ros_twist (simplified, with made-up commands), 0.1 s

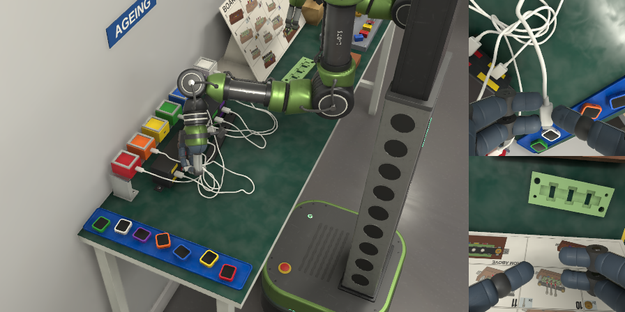R 337 -290 157, 8 1 -100, -15 99 0, 22, tips 0 -20 130, 12 19 131, -12 19 131. L 352 415 128, 12 17 -98, -71 70 4, 8, tips 0 13 129, 12 -12 130, -12 -12 130. Base. Camera -214 1330 1292, 30 -63 -72, -90 -43 0

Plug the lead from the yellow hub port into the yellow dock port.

right_twist: {linear: {x: 0.000, y: 0.000, z: 0.000}, angular: {x: 0.00, y: 0.00, z: 0.00}}
right_gripper: {position: 0.022}
right_thumb: {thumb_x: 0.000, thumb_y: 0.000, thumb_z: 0.000}
right_index: {index_x: 0.000, index_y: 0.000, index_z: 0.000}
right_middle: {middle_x: 0.000, middle_y: 0.000, middle_z: 0.000}
left_twist: {linear: {x: 0.089, y: -0.088, z: 0.003}, angular: {x: 0.01, y: -0.03, z: -0.80}}
left_gripper: {position: 0.000}
left_thumb: {thumb_x: 0.000, thumb_y: 0.000, thumb_z: 0.000}
left_index: {index_x: 0.000, index_y: 0.000, index_z: 0.000}
left_middle: {middle_x: 0.000, middle_y: 0.000, middle_z: 0.000}
cmd_vel: {linear: {x: 0.000, y: 0.000}, angular: {z: 0.00}}
